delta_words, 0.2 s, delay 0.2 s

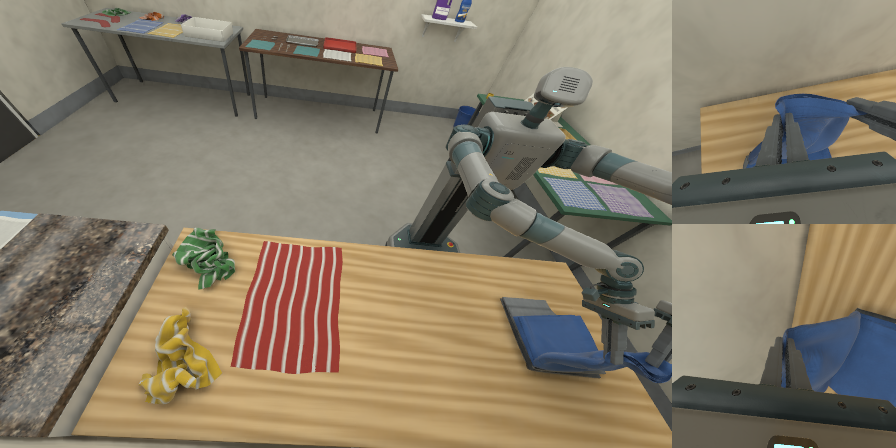R 830 669 142, 17 70 -70, 4 70 71, 6. L 957 670 133, -22 78 -59, -98 -14 17, 7. Base. Camera 1752, 8 77 63, 99 -11 0

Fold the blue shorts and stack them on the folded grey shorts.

R left 4 down 14 near 85 tipnear 3 cw 1 tipleft 1 close 1 L left 5 down 14 near 84 tipnear 3 open 1 B500500500
